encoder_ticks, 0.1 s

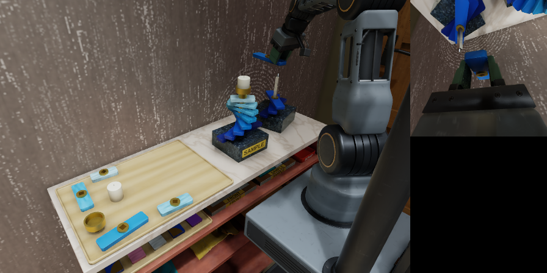R joints 37 10 96 14 54 -35, 475 -261 303, 39 -4 -92, 14 99 1, 35. Torso joints 451. Base. Camera -124 563 581, 66 -53 -53, -63 -78 -1
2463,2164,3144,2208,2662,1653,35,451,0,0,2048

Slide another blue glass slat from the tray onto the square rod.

2503,2209,3148,2209,2604,1663,1,451,0,0,2048
